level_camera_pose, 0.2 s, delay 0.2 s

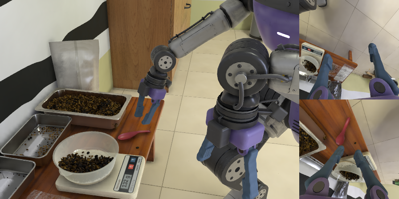R -25 529 793, -31 95 -9, 56 10 -82, 29. L 136 378 383, 0 100 0, 54 0 -84, 100. Camera 636, 0 51 86, 100 1 0
R494632448469595491556510418029 L534595346500600500554500416100

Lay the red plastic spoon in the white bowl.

R496640460476596490540501408029
